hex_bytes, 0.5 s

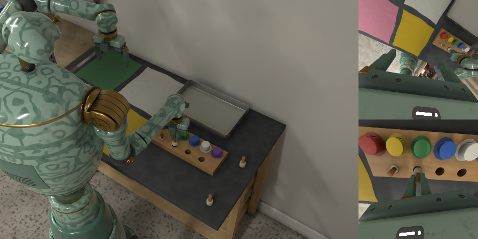R -18 1334 1080, -1 100 0, 95 1 -30, 13. L -264 1024 1224, 0 100 0, 94 0 -35, 110. Base. Camera 1413, 0 75 66, 100 0 0

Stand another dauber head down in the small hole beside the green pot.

7FE7FE88B800800800F09800800800800800800000800800800
